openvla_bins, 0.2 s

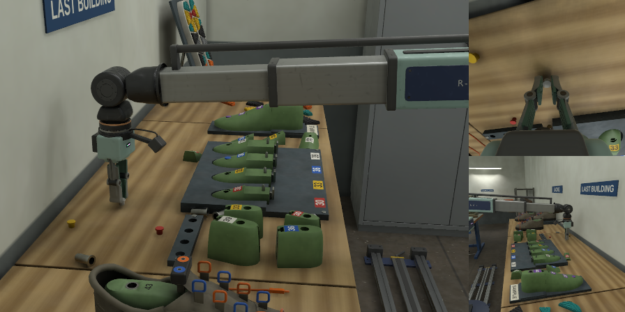R -241 78 1219, -2 94 34, 26 -32 91, 14. Camera 517, 2 -94 -34

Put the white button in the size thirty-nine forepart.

149 110 155 128 123 126 0
